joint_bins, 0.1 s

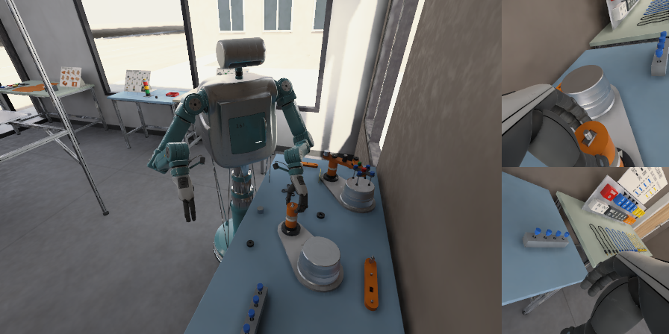R joints 14 41 6 119 32 -92 24, 450 -395 253, 0 0 -100, 98 -20 0, 59, tips 15 10 124, 21 84 125, 4 84 126. L joints 34 13 -47 96 9 -72 62, 508 19 149, 4 -32 -95, -100 -10 -1, 43, tips 16 -16 124, 21 -74 125, 4 -74 125. Torso joints 400. Base. Camera 1154 -484 852, -77 37 -53, 45 89 -3

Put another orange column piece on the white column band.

128 128 128 128 128 128 128 157 128 128 128 128 128 128 128 128 128 127 128 128 126 127 131 128 76 128 128 128 128 128 128 128 128 128 128 128 128 128
